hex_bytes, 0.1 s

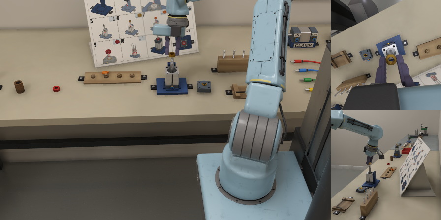R 40 745 1158, -4 94 -34, -99 0 12, 21. Camera 901, 1 66 75, 100 -1 0

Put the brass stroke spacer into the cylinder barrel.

7FC802807800800800FFF
